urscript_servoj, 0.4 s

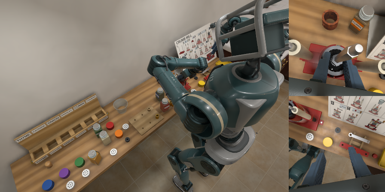R joints 90 91 -70 128 -79 90 7, 345 -344 275, 22 14 -97, 53 -85 0, 45. L joints 95 -11 -108 97 -120 84 115, 402 -125 141, 57 1 -82, 0 -100 0, 26. Torso joints 413. Base. Camera -94 574 905, 52 -39 -76, -64 -77 -4
servoj([1.5633, 1.5867, -1.2274, 2.2400, -1.3848, 1.5744, 0.1176]) # right
rq_move(151) # right
servoj([1.6606, -0.1942, -1.8768, 1.7011, -2.0971, 1.4681, 2.0048]) # left
rq_move(194) # left
set_torso([0.413])
set_base([0.000, 0.000, 0.0000])

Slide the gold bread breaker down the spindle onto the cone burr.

servoj([1.6902, -0.1945, -1.8370, 1.7428, -2.0650, 1.5106, 2.0201]) # left
rq_move(179) # left
